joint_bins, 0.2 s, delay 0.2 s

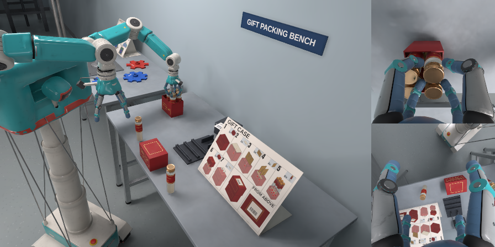R joints 124 31 -104 76 -49 79 148, 468 -37 416, 0 0 -100, 0 100 0, 126, tips 0 -73 123, 72 0 123, 0 72 123, -72 0 123. L joints 40 100 -71 92 -78 59 -75, 336 615 157, 0 0 -100, 26 -96 0, 43, tips 0 28 123, 29 0 124, 0 -28 123, -28 0 123. Torso joints 606. Base. Camera 1082 -638 916, -38 74 -56, 88 48 4

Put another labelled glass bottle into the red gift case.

128 128 128 128 128 128 128 255 128 128 128 128 128 128 128 128 128 128 128 128 132 135 132 133 131 137 129 104 128 132 128 131 128 128 128 125 128 125 128 128 128 128 128 128
